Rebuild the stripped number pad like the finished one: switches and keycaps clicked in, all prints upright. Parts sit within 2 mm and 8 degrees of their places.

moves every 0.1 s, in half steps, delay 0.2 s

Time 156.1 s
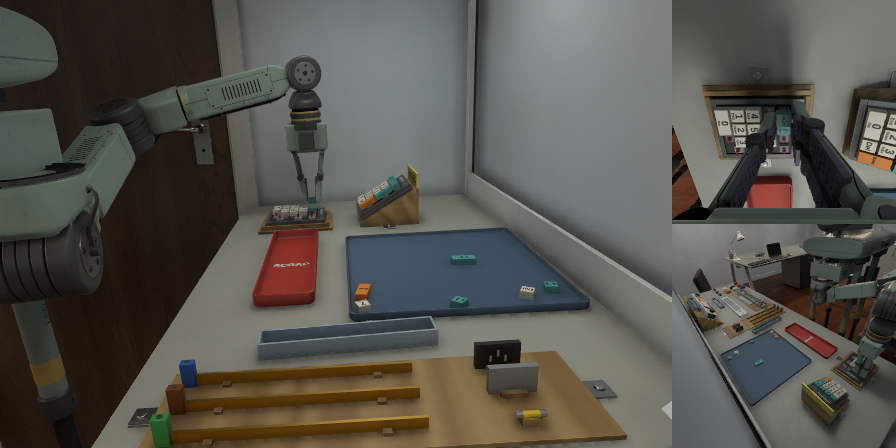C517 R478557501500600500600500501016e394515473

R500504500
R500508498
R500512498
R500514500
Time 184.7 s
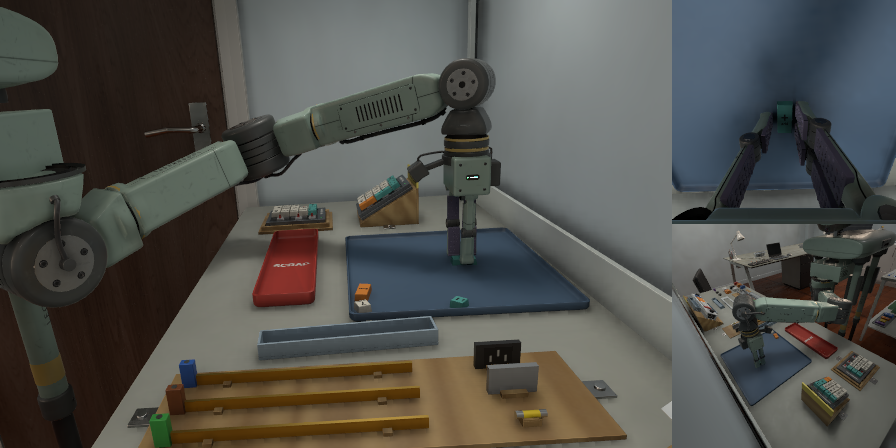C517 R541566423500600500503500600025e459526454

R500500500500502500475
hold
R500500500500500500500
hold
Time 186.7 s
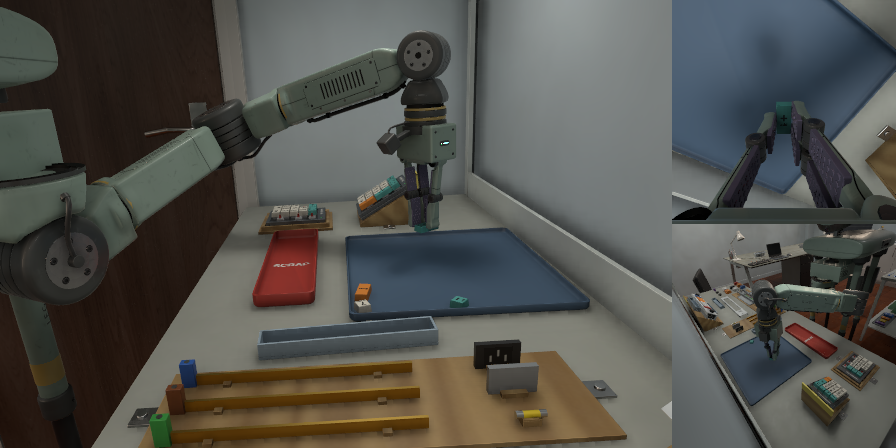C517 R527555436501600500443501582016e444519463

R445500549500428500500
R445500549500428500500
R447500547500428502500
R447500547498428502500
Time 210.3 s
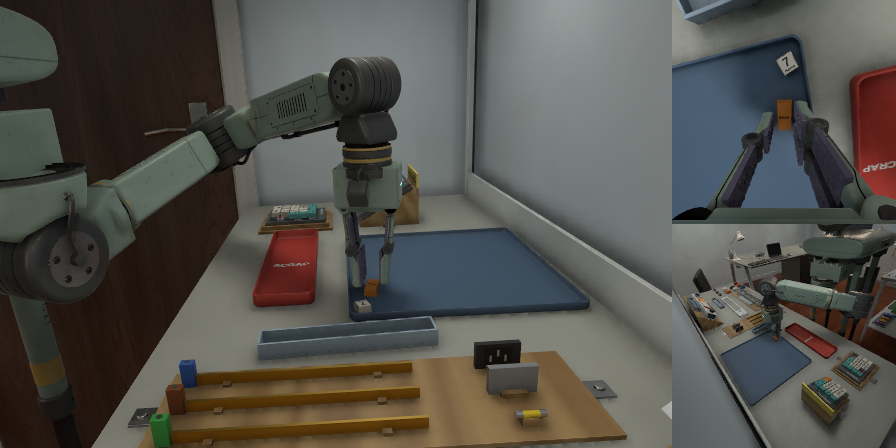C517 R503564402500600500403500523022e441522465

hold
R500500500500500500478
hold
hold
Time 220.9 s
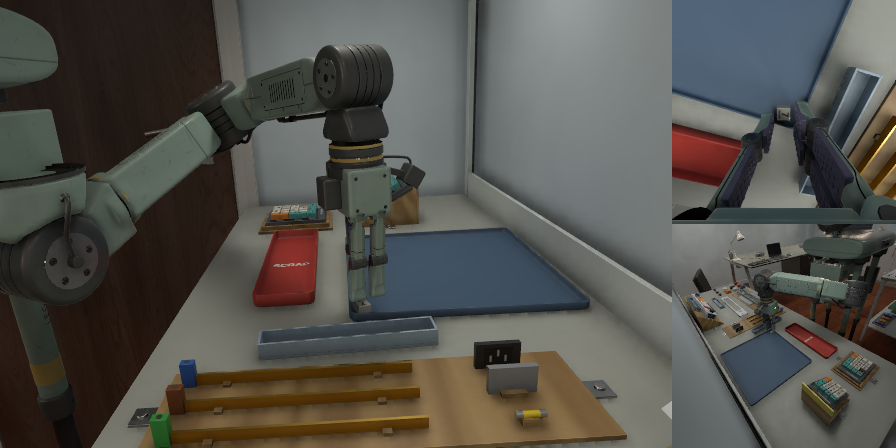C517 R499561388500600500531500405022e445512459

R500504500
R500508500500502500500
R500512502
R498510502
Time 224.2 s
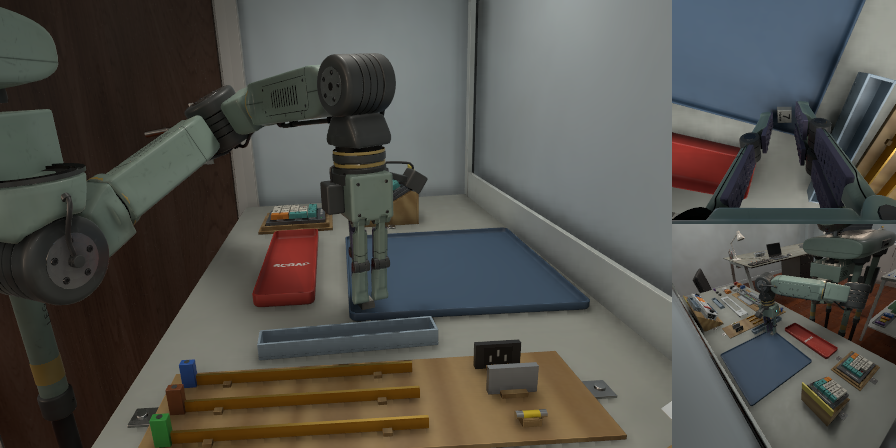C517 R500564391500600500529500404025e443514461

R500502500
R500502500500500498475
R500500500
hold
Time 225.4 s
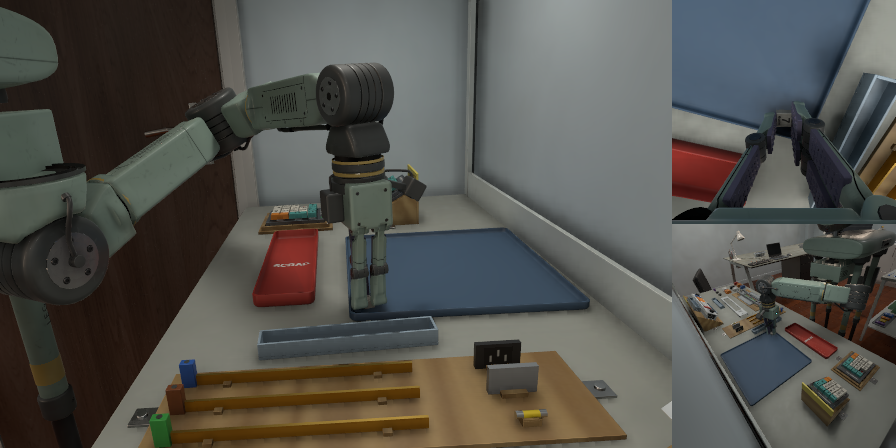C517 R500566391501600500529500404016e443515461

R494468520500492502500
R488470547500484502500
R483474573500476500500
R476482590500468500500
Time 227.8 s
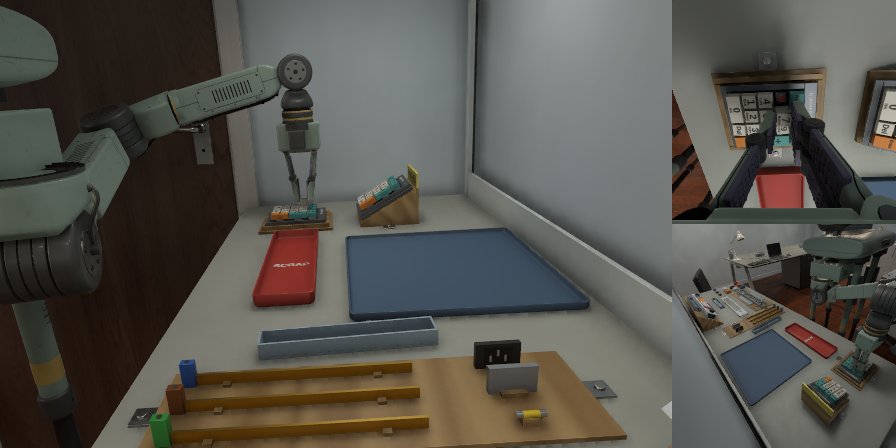C517 R474557498500600500600500499016e390518473

hold
hold
hold
R502504498
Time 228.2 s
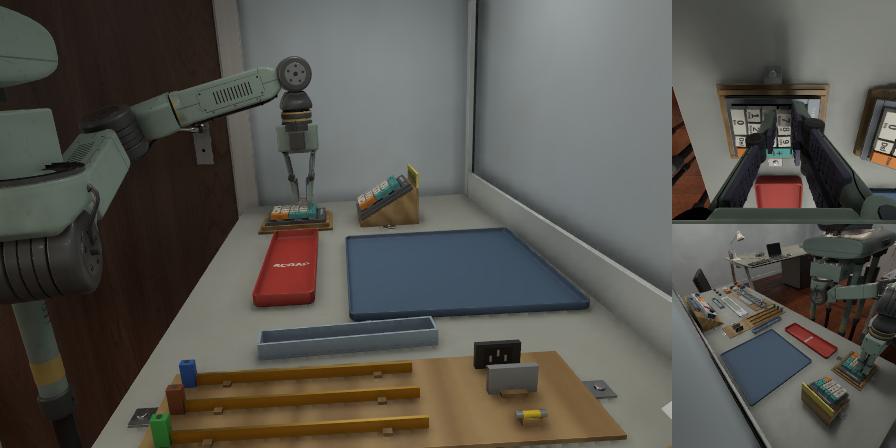C517 R473557501500600500600500501016e390518473

R502508498
R502512500
R500512500
R500510500
R500504500500500500510
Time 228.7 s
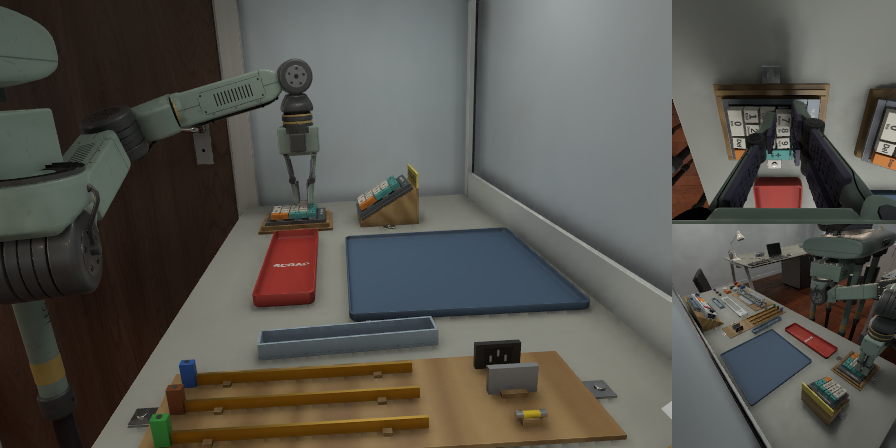C517 R474559500500600500600500501016e390519474

R500502500500500500506
hold
hold
hold
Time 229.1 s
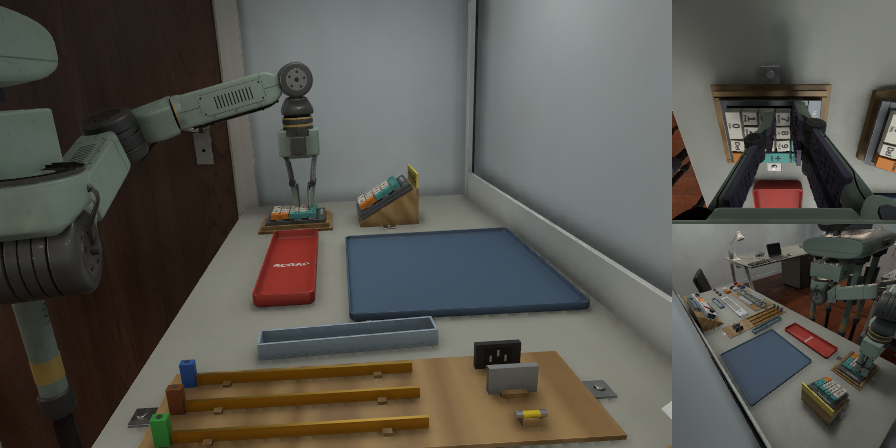C517 R474560500500600500600500501020e390520474

hold
R498498500
R498494500
R500494502
R500496502
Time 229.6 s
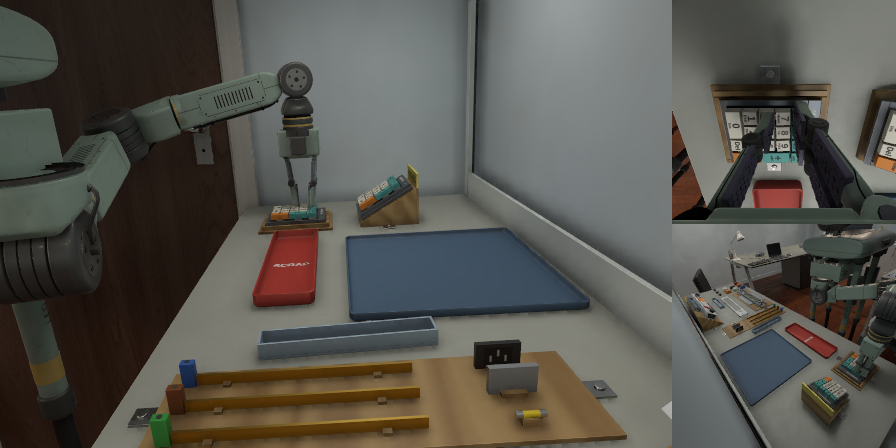C517 R473560500500600500600500501022e390520474

R500498500
R500498500500500500486
R500500500
hold
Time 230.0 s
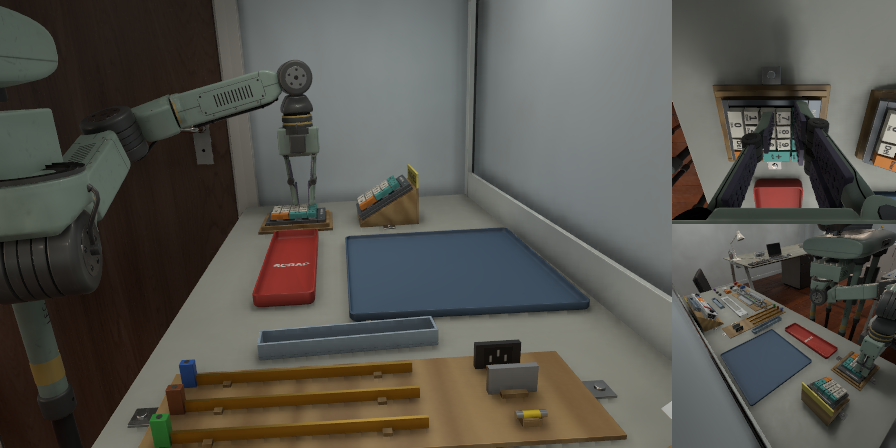C517 R473559501500600500600500501022e390519474

hold
hold
hold
R500502500
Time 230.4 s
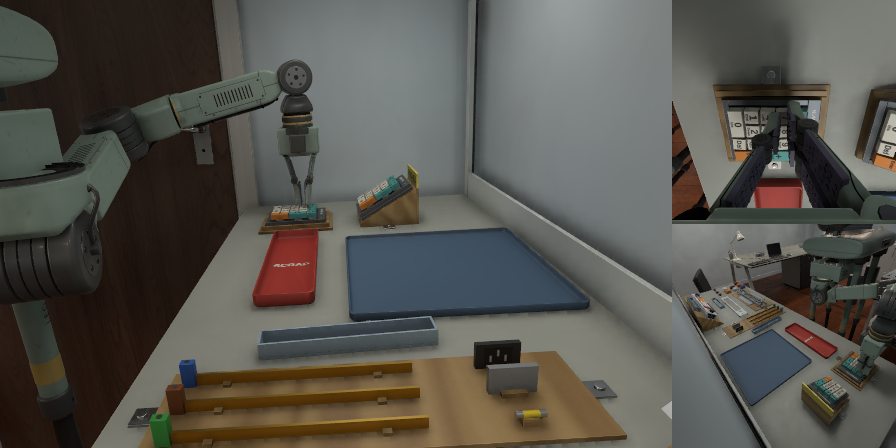C517 R473559501500600500600500501006e390519474

R500510500
R500520500
R500526500
R500532500
R500534500
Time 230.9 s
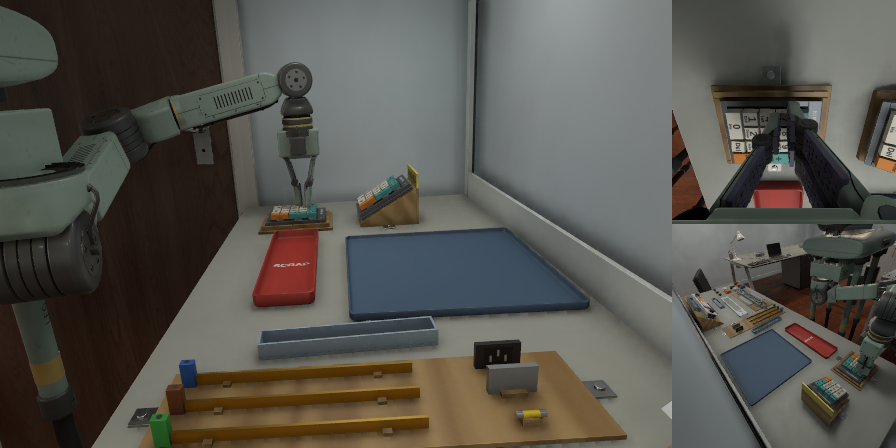C517 R473560500500600500600500501006e389520474

hold
hold
R500512500
R500492500500500502540
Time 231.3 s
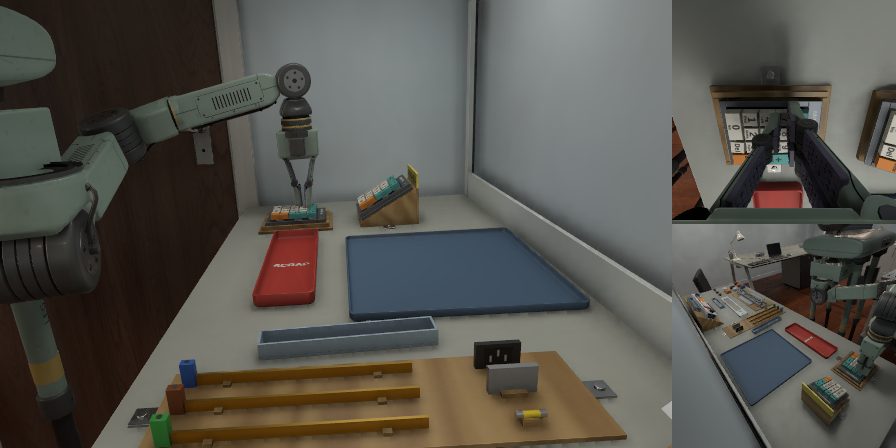C517 R473560500501600500600499501006e389520474

R500482498500500502540
R498474496500500500540
R497466490500500500540
R494456481500500500540
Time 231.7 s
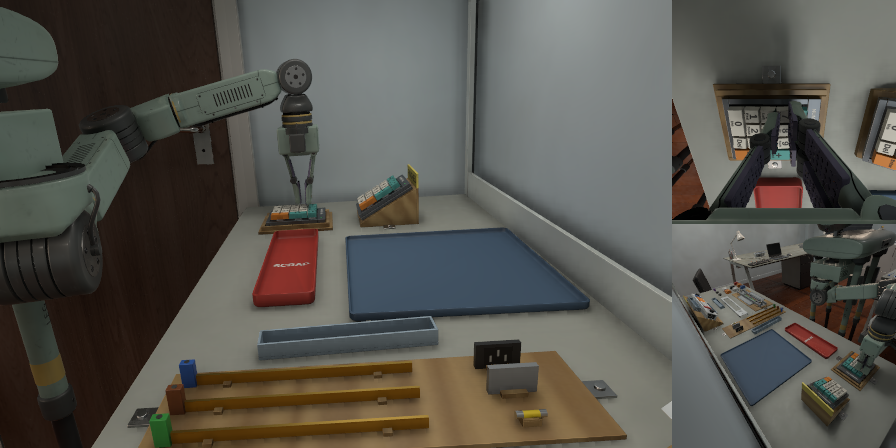C517 R473558500500600500600500501013e390519473

R492450475500500500540
R489448469500500500540
R489450465500500500540
R489452463500500500540e497488494
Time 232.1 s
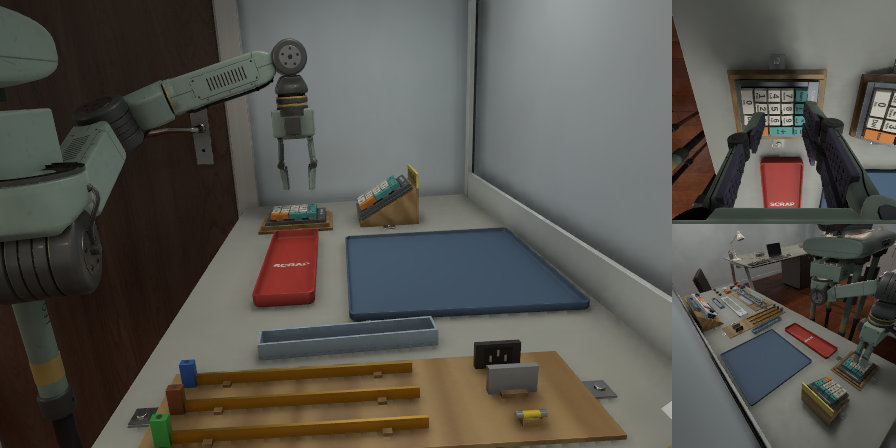C517 R472548496500600500600500501047e389514472

R489462469500500502540e498498498
R492472477500500502540e502506502
R495482486498500500540e502508504
R499494492498500500533
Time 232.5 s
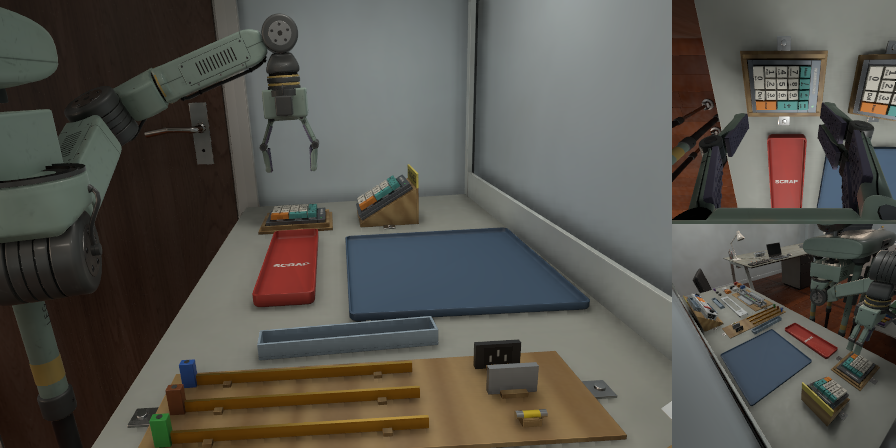C517 R469538489500600501600500501083e387511470

R498498498
hold
R500500500
hold
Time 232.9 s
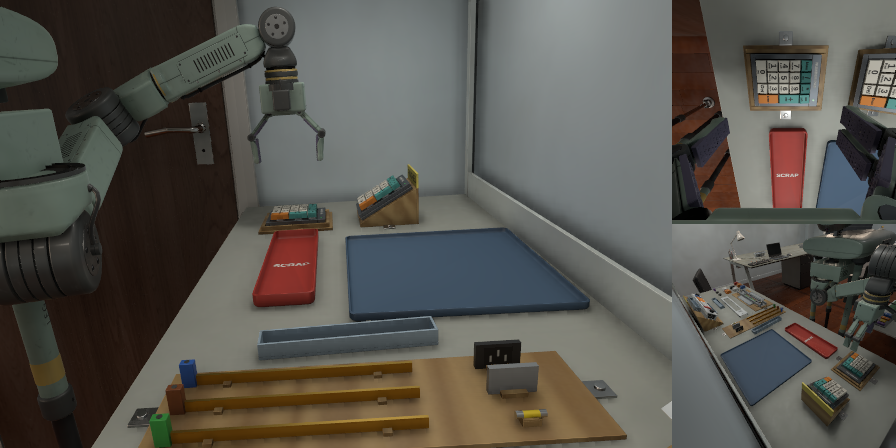C517 R469537487500600500600500501117e387512470

hold
hold
hold
hold
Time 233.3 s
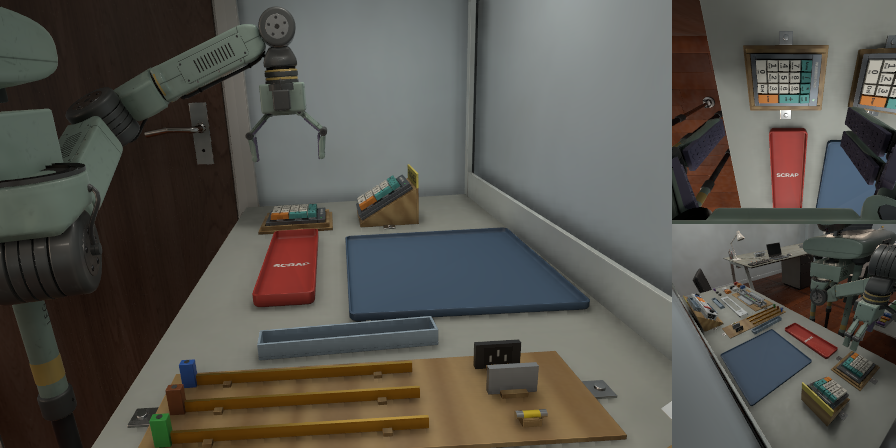C517 R469537487500600500600500501120e387512470

hold
hold
hold
hold
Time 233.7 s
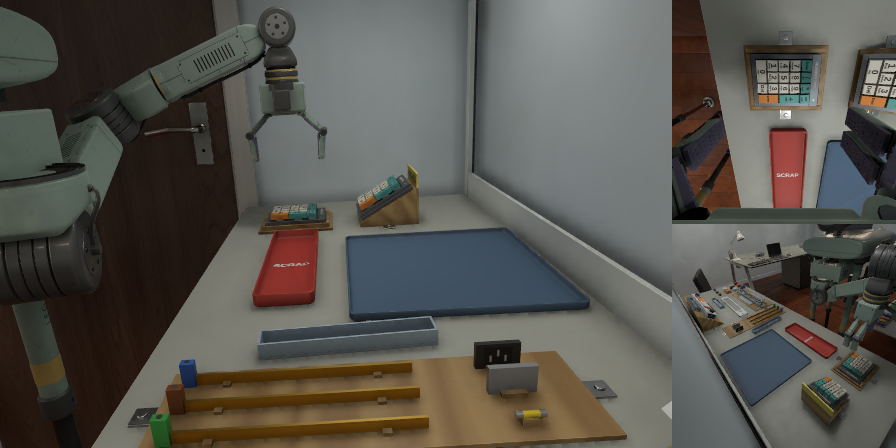C517 R469537487500600500600500501120e387512470

done
